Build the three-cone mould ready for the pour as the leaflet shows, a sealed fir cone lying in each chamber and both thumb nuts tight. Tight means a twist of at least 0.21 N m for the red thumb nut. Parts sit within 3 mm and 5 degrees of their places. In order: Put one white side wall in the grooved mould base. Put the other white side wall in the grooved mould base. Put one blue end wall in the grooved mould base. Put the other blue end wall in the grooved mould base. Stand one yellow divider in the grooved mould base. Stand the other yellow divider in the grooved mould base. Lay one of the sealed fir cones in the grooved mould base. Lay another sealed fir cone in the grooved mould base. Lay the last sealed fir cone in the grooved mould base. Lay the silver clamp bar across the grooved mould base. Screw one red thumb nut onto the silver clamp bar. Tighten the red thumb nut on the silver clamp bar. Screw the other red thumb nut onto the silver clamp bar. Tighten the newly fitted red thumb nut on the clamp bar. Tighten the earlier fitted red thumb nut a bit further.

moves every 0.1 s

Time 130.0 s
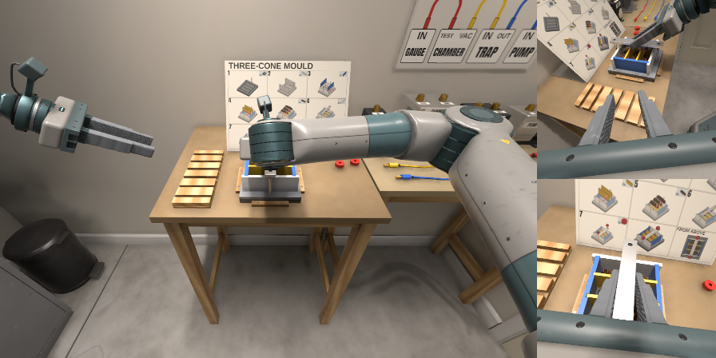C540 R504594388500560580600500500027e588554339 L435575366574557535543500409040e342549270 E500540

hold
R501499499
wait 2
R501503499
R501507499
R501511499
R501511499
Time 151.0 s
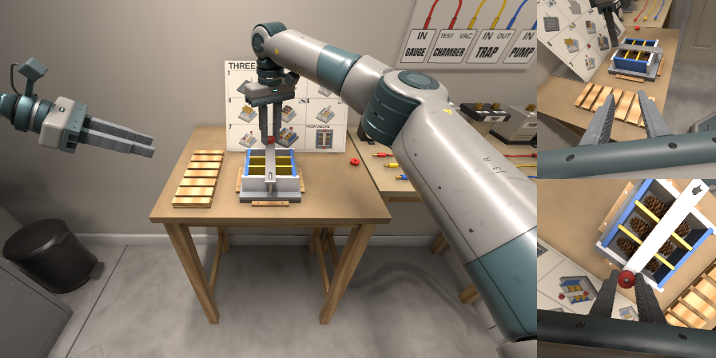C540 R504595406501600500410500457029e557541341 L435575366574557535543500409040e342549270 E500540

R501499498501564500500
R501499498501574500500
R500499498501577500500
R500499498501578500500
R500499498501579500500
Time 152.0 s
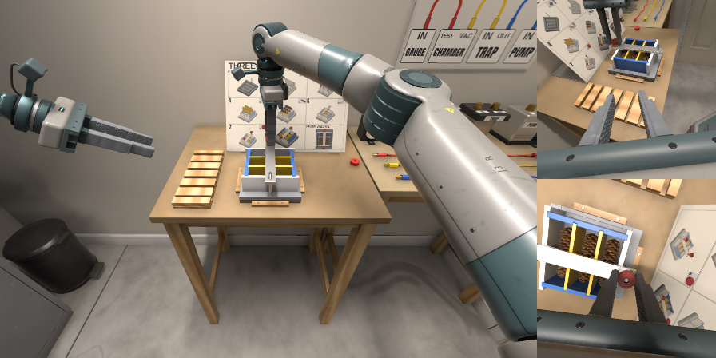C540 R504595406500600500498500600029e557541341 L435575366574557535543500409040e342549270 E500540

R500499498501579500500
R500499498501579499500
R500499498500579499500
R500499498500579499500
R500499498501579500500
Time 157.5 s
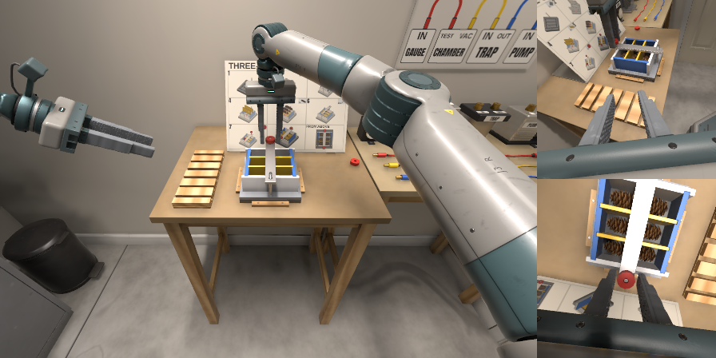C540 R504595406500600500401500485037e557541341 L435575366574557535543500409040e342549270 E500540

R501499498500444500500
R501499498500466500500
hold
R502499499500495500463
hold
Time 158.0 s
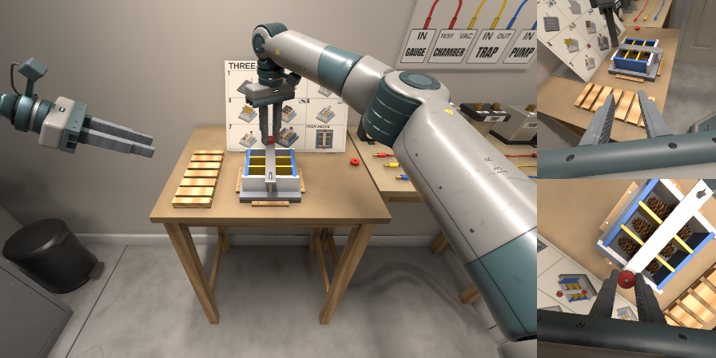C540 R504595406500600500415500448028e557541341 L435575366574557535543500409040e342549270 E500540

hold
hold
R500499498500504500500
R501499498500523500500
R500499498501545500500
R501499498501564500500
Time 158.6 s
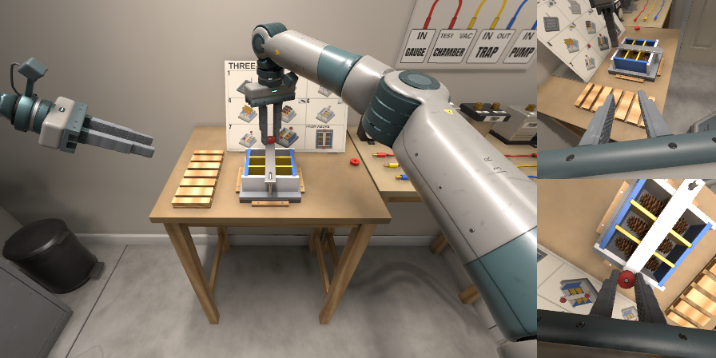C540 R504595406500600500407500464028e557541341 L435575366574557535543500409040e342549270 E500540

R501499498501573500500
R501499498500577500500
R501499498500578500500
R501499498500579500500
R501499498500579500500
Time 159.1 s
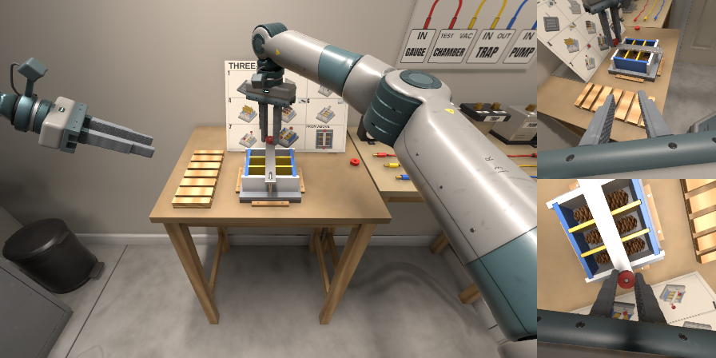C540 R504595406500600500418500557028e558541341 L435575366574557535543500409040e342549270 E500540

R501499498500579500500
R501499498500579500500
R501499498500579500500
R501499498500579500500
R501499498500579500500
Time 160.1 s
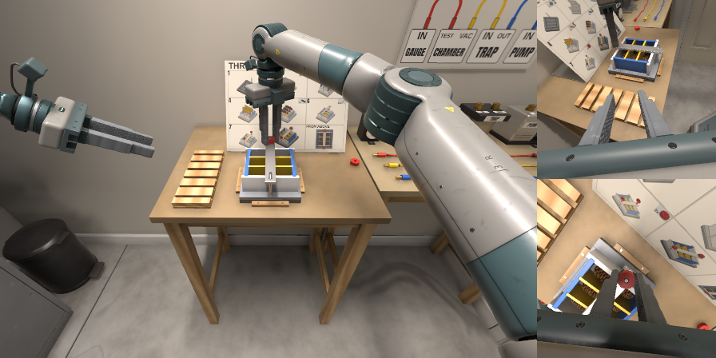C540 R504596406500600500590500544028e558540340 L435575366574557535543500409040e342549270 E500540

R501499498501579499500
R501499498500579499500
R501499498500579499500
R501499498500579499500
R501499498500580499500
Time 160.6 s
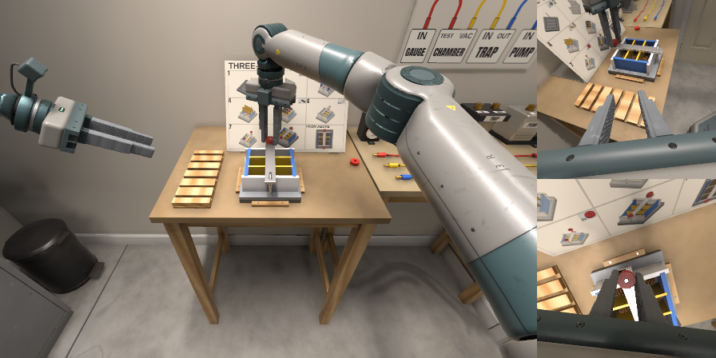C540 R504596406500600500584500446028e558539340 L435575366574557535542500409040e342549270 E500540

R501499498500580500500
R501499498500579500500
R501499498500579500500
R500499498500579500500
R500499498500575500500
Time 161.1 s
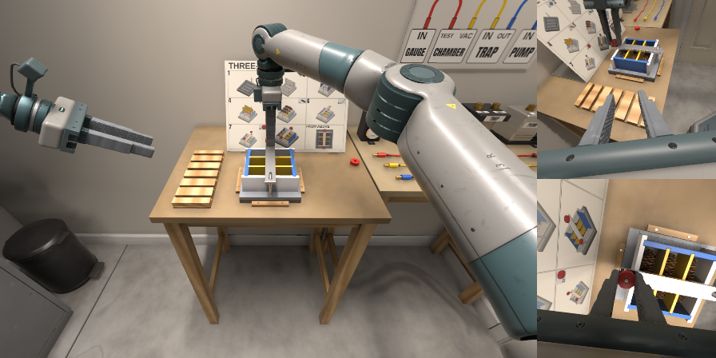C540 R504596406500600500496500400028e558539340 L435575366574557535543500409040e342549270 E500540

R500499498500556500500
R500499498500534500500
hold
hold
hold
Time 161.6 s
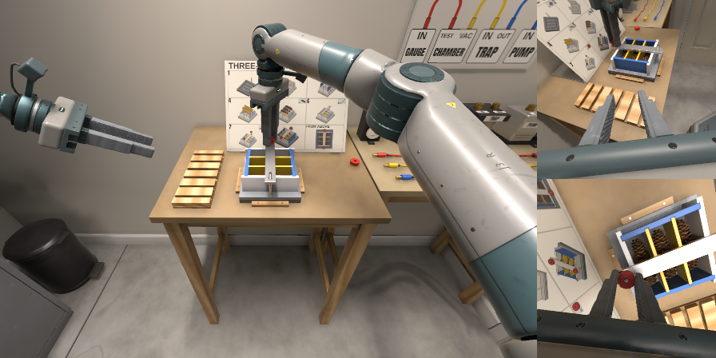C540 R504596406500600500448500414028e558538340 L435575366574557535542500409040e342549270 E500540

hold
R501499498500499500510
R501499498500499500509
R501499499
hold
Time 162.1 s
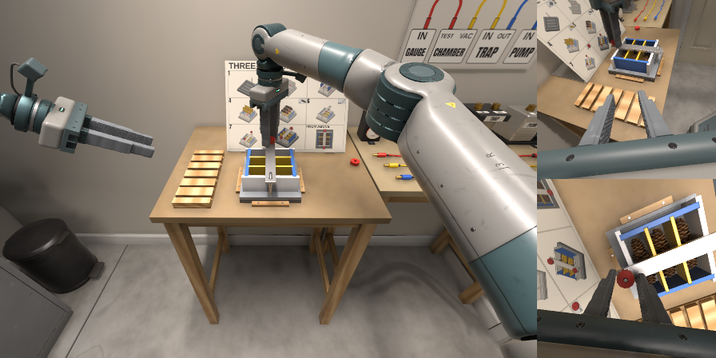C540 R504596406500600500448500414037e558538340 L435575366574557535543500409040e342549270 E500540

R502499499500496500500
R502499499500477500500
R501499498500455500500
R501499498500436500500
R501499498500427500500
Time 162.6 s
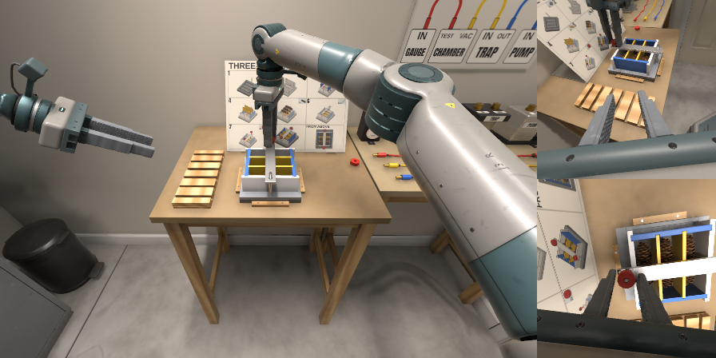C540 R504596406500600500481500402037e557538340 L435575366574557535543500409040e342549270 E500540

R501499499500423501500
R501499499500422501500
R501499499500421501500
R501499498500421500500
R501499498500421500500
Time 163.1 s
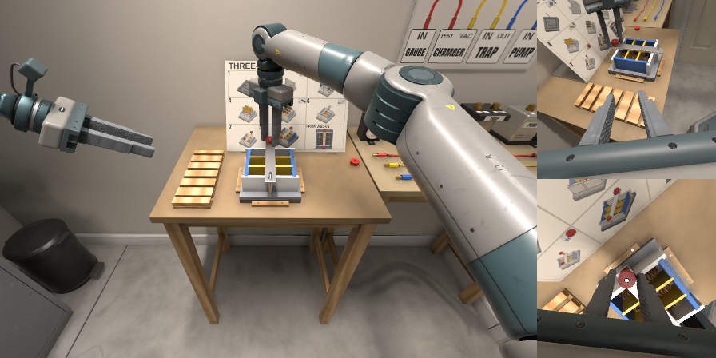C540 R504596406500600500574500432037e558539340 L435575366574557535543500409040e342549270 E500540

R501499498500421500500
R501499499500421500500
R501499499500421500500
R501499499500421501500
R501499499500421501500
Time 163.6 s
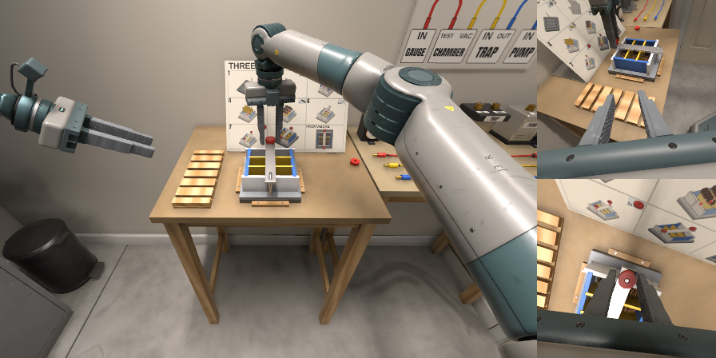C540 R504596406501600500596499529037e557540340 L435575366574557535543500409040e342549270 E500540

R502500498499421501500
R501500498500421500500
R501499498500421500500
R501499499500421500500
R501499499500421500500
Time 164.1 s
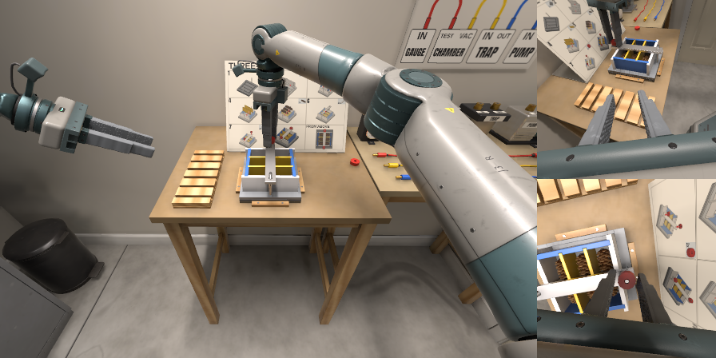C540 R504596406500600500524500597037e558540341 L435575366574557535543500409040e342549270 E500540

R501499499500421500500
R501499498500421500500
R501499498499421500500
R501499498499421500500
R501499498499421500500
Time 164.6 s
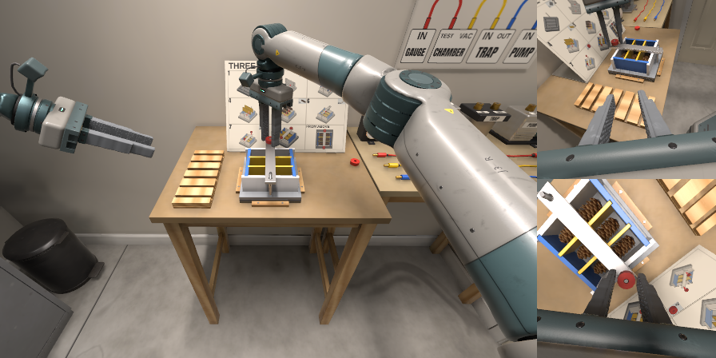C540 R504596406500600500429500570037e557541341 L435575366574557535543500409040e342549270 E500540

R501499499500421500500
R502499499500421500500
R502499499500421500500
R501499498500425500500
R501499498500444500500
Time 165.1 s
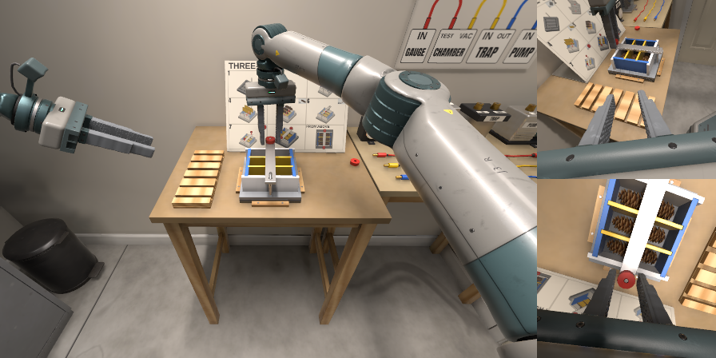C540 R504596406500600500403500475037e558541341 L435575366574557535543500409040e342549270 E500540

R501499498500466500500
hold
R501499499500495500463
hold
hold
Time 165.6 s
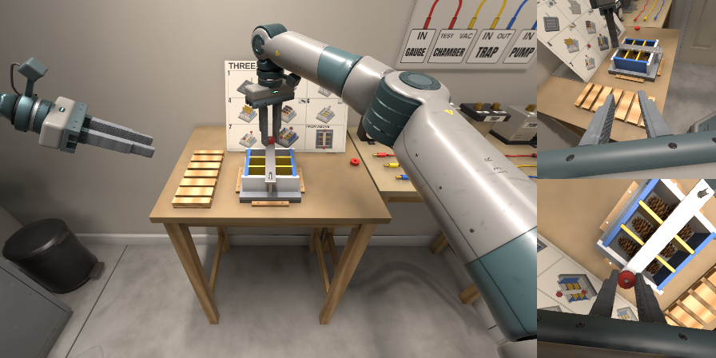C540 R504596406501600500415501448028e557541341 L435575366574557535543500409040e342549270 E500540

hold
R501499498500504500500
R501499498500523500500
R501499498500545500500
R501499498500564500500
R501499498500573500500
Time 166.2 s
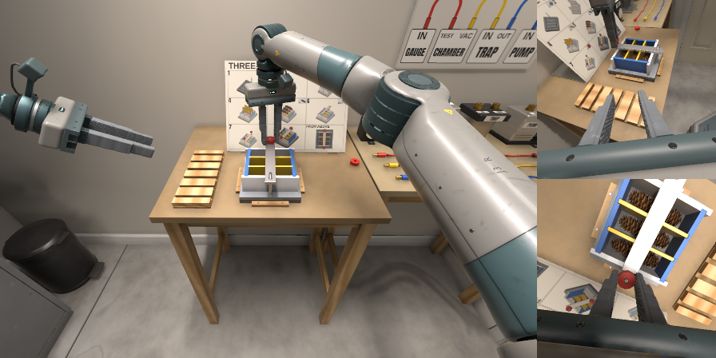C540 R504596406501600500402501480028e557541341 L435575366574557535543500409040e342549270 E500540

R501499498501577500500
R501499498501578500500
R501499498501579500500
R501499498501579500500
R501499498500579500500
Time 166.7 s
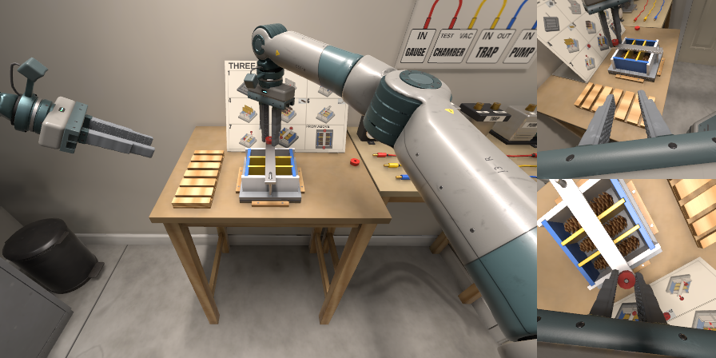C540 R504596406500600500432500573028e558541341 L435575366574557535543500409040e342549270 E500540

R501499498500579500500
R501499498500579500500
R501499498500579500500
R501499498500579500500
R501499498500579500500
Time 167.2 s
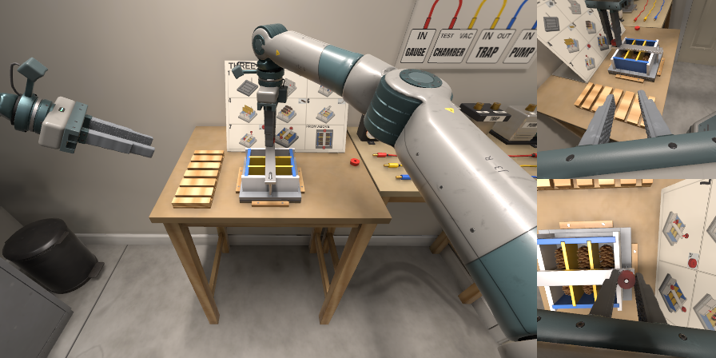C540 R504596406500600500528500596028e558540341 L435575366574557535543500409040e342549270 E500540

R501499498500579500500
R501499498500579500500
R501499498500579499500
R501499498500579499500
R501499498500579499500
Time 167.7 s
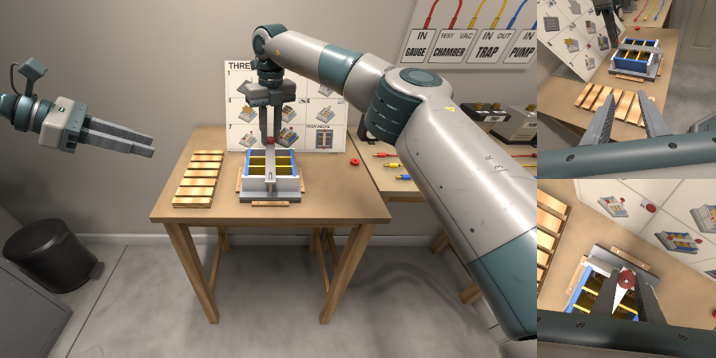C540 R504596406500600500597500525028e558540340 L435575366574557535543500409040e342549270 E500540

R501499498501579499500
R501499498501579499500
R501499498501579499500
R501499498500579499500
R501499498500579500500
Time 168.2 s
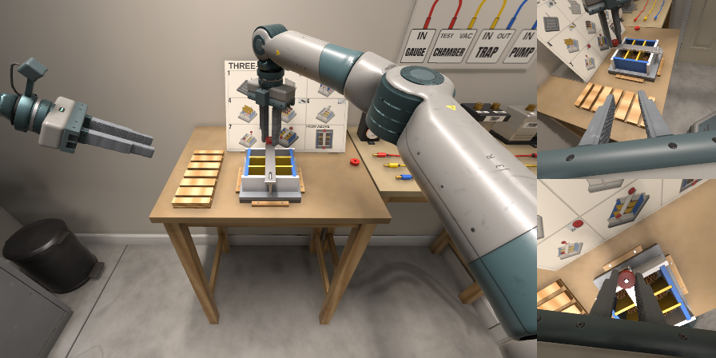C540 R504596406500600500571500430028e558539340 L435575366574557535542500409040e342549270 E500540

R501499498500579500500
R501499498500579500500
R501499498500580500500
R501499498500576500500
R501499498500556500500
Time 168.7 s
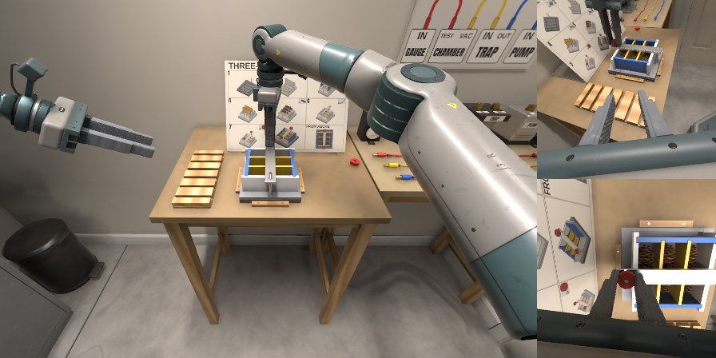C540 R504596406500600500476500403028e558538340 L435575366574557535543500409040e342549270 E500540

R501499498500534500500
hold
hold
hold
hold
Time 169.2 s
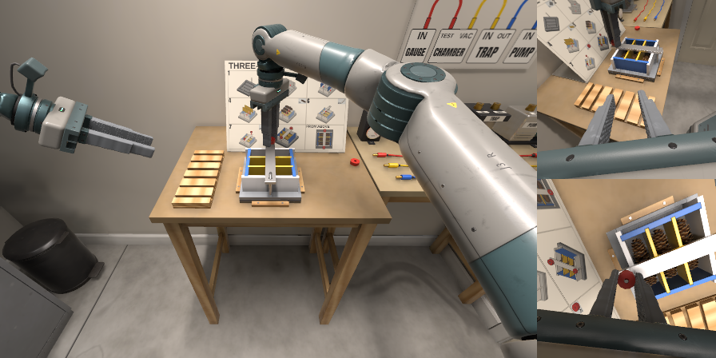C540 R504596406500600500448500414028e558538340 L435575366574557535542500409040e342549270 E500540

R501499498500500500512
hold
hold
R501499499
hold
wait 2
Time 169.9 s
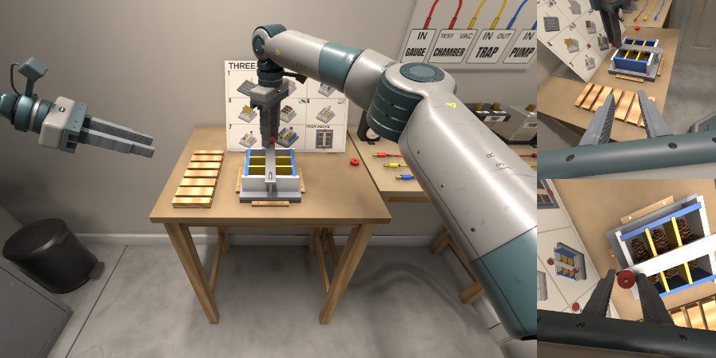C540 R504596406500600500448500414040e558538340 L435575366574557535543500409040e342549270 E500540

R511498499500489500506
R522497499500477500500
R538497499500461500500
R550498499500448500500
R559499498500439500500
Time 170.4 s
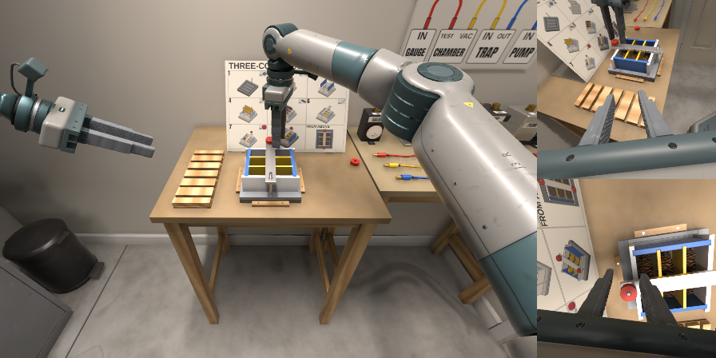C540 R512596406500600500478500402046e566538340 L435575366574557535542500409040e342549270 E500540

R563499498500434500500
R565499498499431500500
R565499499499430500500
R565499499499429500500
R566499499500429500500
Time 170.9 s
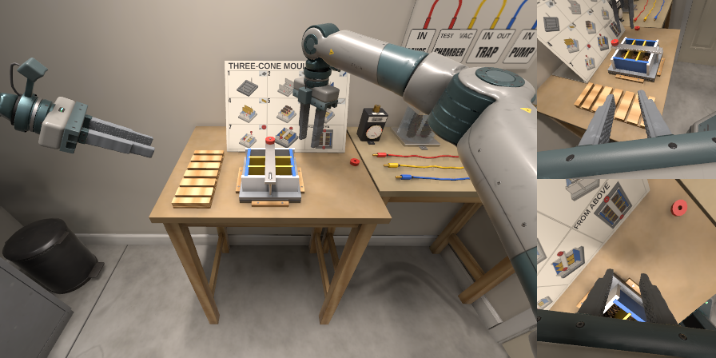C540 R536596406500600500562500422046e586539338 L435575366574557535542500409040e342549270 E500540

R566499499500430500500
R566499498500430500500
R565499498499430500500
R564500498499430500500
R560509499499436500500
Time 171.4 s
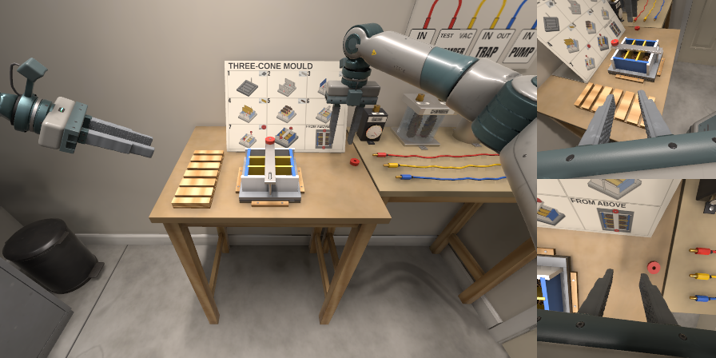C540 R560596406500600500600500502046e603541333 L435575366574557535542500409040e341549270 E500540

R552519499500444500500
R537527499500461500500
R521528499500477500500
R510521499
hold
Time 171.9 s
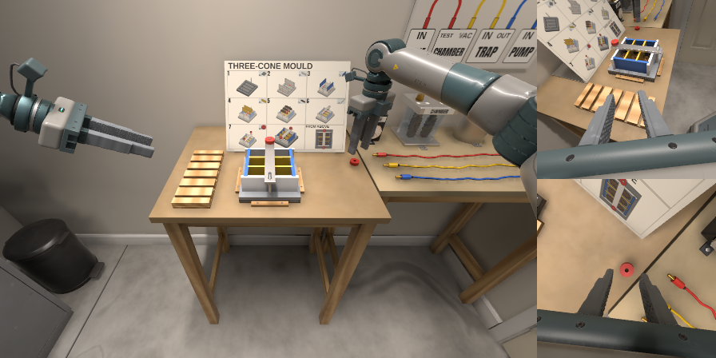C540 R574604406500600500586500551046e611546330 L435575366574557535543500409040e341549270 E500540

hold
hold
hold
R500511499
R500523499
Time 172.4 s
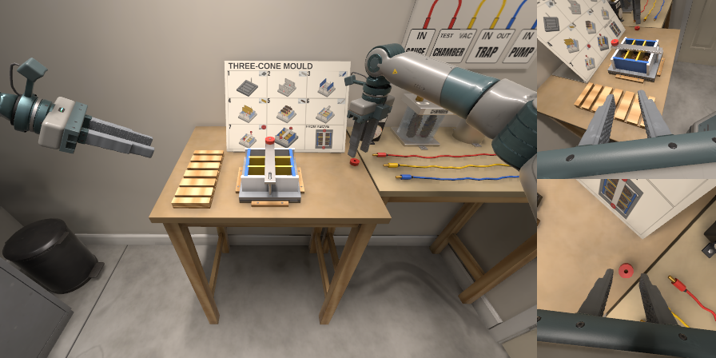C540 R574607406500600500586500552046e611547330 L435575366574557535543500409040e341549270 E500540

R500532499
R500533499
R501523499
hold
hold
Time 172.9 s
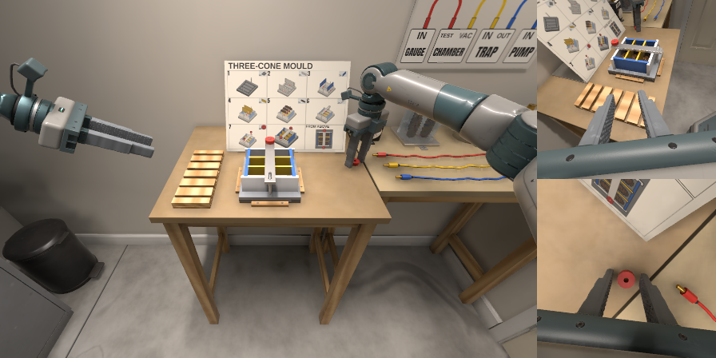C540 R574616406500600500586500552046e612553330 L435575366574557535542500409040e341549270 E500540

R501500498500500500460
R500500498500500500460
R500500499500500500465
hold
R501499499
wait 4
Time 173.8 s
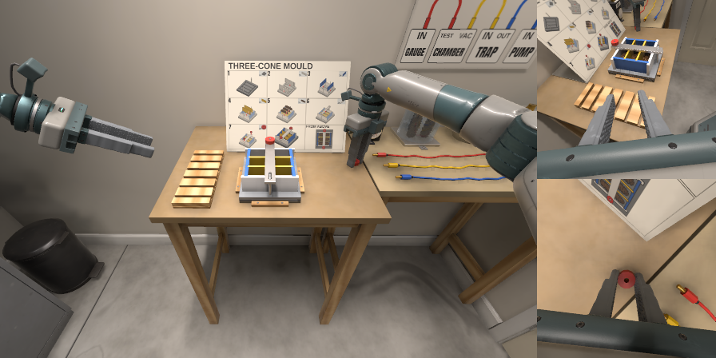C540 R574617406501600500586500552028e612553330 L435575366574557535543500409040e341549270 E500540

R501488499
R500475499
R496458497500495501500
R489448492500489501500
R476450484500474500500
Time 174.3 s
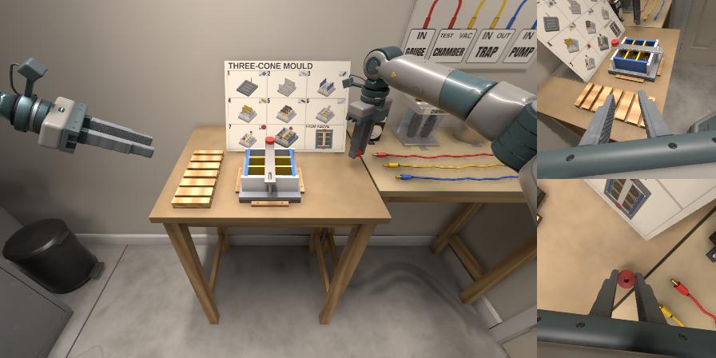C540 R572605405500600500582500557028e611548330 L435575366574557535542500409040e341549270 E500540

R462459476500459500500
R450472469500446500500
R443482465499438500500
R440488463499435500500
R439491462499433500500
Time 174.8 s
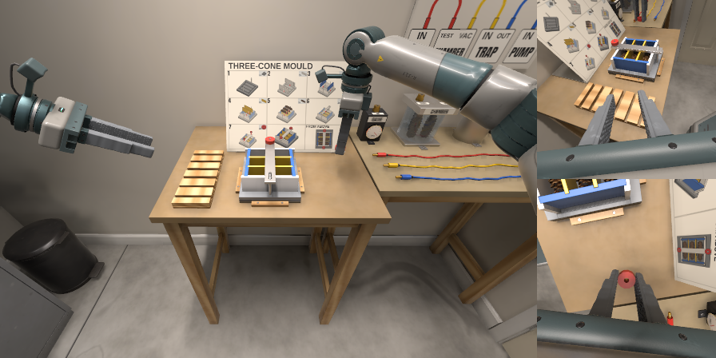C540 R553596394501600501524499597028e609543331 L435575366574557535542500409040e341549270 E500540

R439491462499433501500
R439492461499433501500
R439492461499433501500
R439492462499433500500
R439492462499433500500e466493511
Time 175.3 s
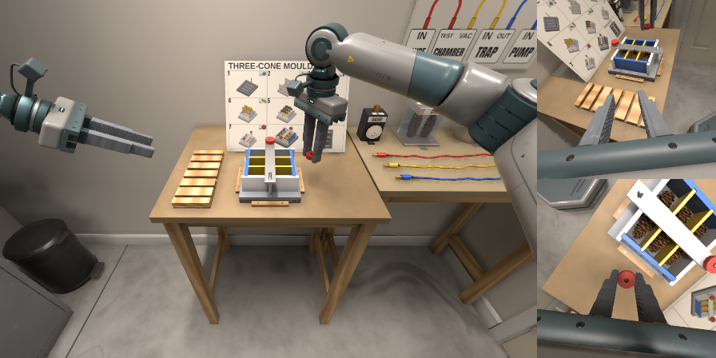C540 R529593380500600500440500580028e600542334 L435575366574557535542500409040e341549270 E500540

R440492463499433500500e464483509
R441492463499435501500e464483508
R445493465499438501500
R453494470499448501500
R463495476500458501500
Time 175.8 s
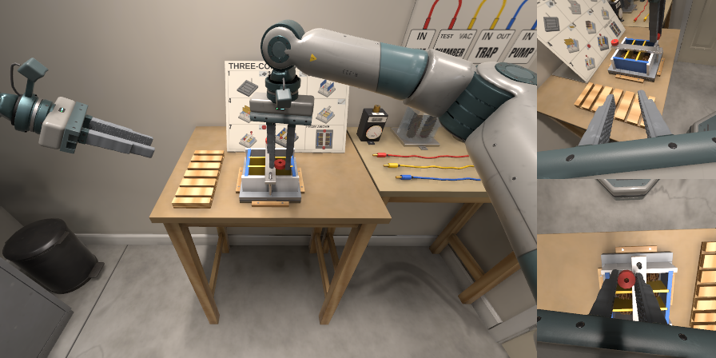C540 R508590368500600500401500513028e587537337 L435575366574557535543500409040e342549270 E500540

R477496484500473500500
hold
hold
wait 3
R500500499
R500500499500500501500
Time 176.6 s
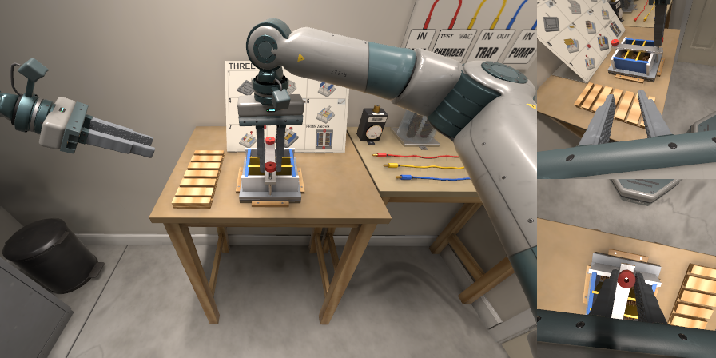C540 R503590365501600500400501495028e583537338 L435575366574557535542500409040e342549270 E500540

R500502499
R501503499
R501504499
R501505499
R501507499
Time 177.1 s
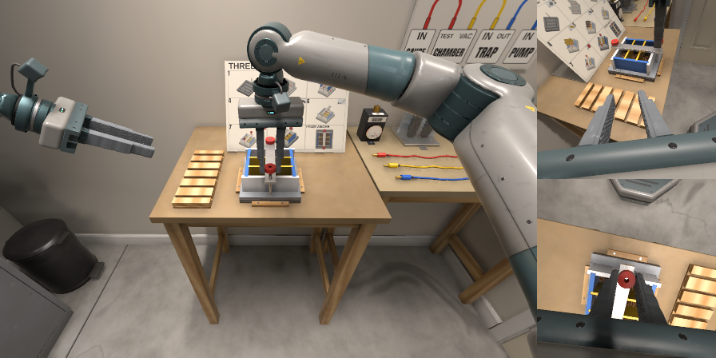C540 R503591365500600500400500495028e583538338 L435575366574557535543500409040e342549270 E500540

R501509499
R501510499
R501511499
R501507499
hold
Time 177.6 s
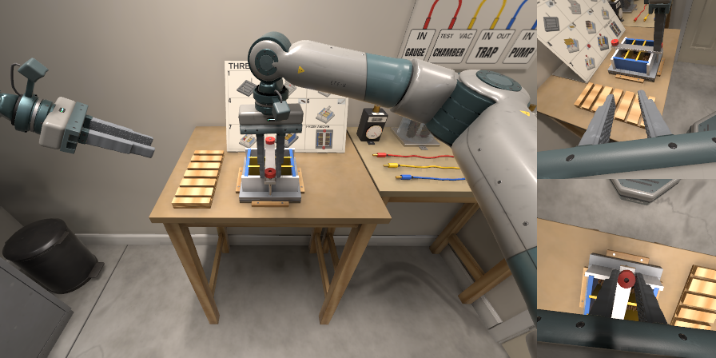C540 R503595365500600500400500495028e584541339 L435575366574557535543500409040e342549270 E500540

hold
R500501499500522500500
R500501499500544500500
R500501499500563500500
R500501499500571500500
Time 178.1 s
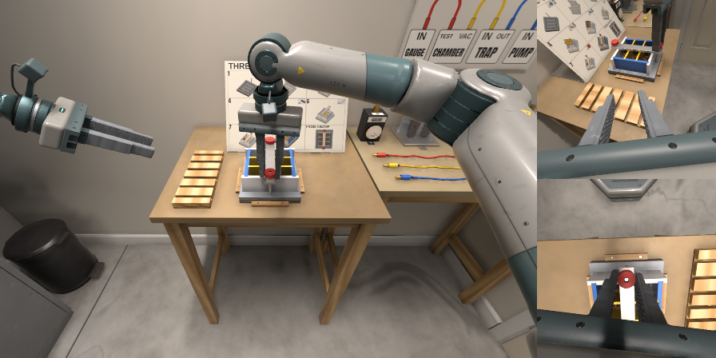C540 R503595365500600500404500527028e584540339 L435575366574557535543500409040e341549270 E500540

R500501499500574500500e500490498
R500501499500575500500
R500501499500576500500
R500501499500576500500
R500501499500576500500
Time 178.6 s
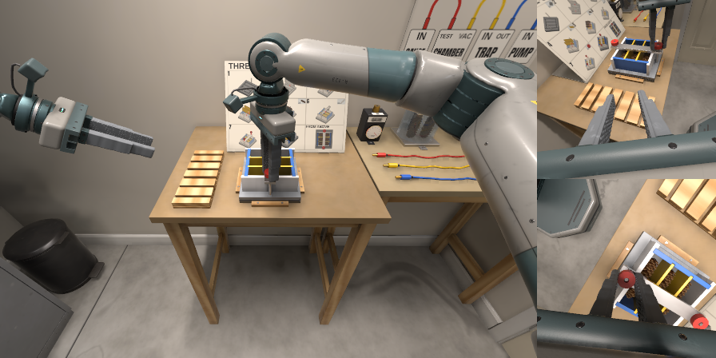C540 R503595365500600500468500595028e584536338 L435575366574557535543500409040e341549270 E500540

R500501499500576500500
R500501499500576500500
R500501499500576500500
R500501499500576500500e496488498
R500500499500576500500
